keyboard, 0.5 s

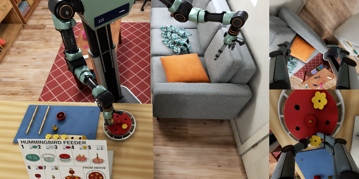R -171 1036 537, 0 100 -1, -20 -1 -98, 11, tips 0 -14 143, 12 14 145, -12 15 145. L 537 837 898, 0 100 0, -79 0 -61, 126, tips 0 75 145, 12 -74 147, -12 -74 147. Base. Camera 1111, -2 80 60, 100 3 0

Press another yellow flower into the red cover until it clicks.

R> f10 w1 x11
